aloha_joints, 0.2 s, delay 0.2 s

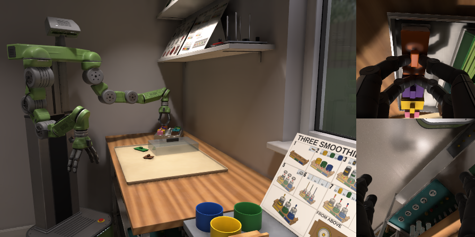R joints 6 -27 53 89 114 155 18, 399 -229 37, 0 0 -100, 0 100 0, 126, tips 18 -74 147, 18 74 147, -18 74 147, -18 -74 147. L joints 63 33 41 25 136 134 -89, 347 670 86, 4 -14 -99, 93 37 -2, 8, tips 18 10 146, 18 -14 146, -18 -6 144, -18 8 144. Torso joints 649. Base. Camera 1421 -1184 480, -45 88 -16, 89 45 -1
[1.103, 0.571, 0.720, 0.439, 2.382, 2.333, -1.561, 0.06, 0.018, 0.010, 0.146, 0.018, -0.014, 0.146, -0.018, -0.006, 0.144, -0.018, 0.008, 0.144, 0.099, -0.474, 0.928, 1.561, 1.987, 2.707, 0.317, 1.00, 0.018, -0.074, 0.147, 0.018, 0.074, 0.147, -0.018, 0.074, 0.147, -0.018, -0.074, 0.147, 0.649, 0.000, 0.000, 0.000]

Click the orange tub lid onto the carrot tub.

[1.100, 0.561, 0.755, 0.430, 2.364, 2.365, -1.583, 0.18, 0.018, 0.019, 0.147, 0.018, -0.021, 0.147, -0.018, -0.015, 0.146, -0.018, 0.015, 0.146, 0.101, -0.475, 0.929, 1.562, 1.987, 2.707, 0.315, 1.00, 0.018, -0.074, 0.147, 0.018, 0.074, 0.147, -0.018, 0.074, 0.147, -0.018, -0.074, 0.147, 0.649, 0.000, 0.000, 0.000]
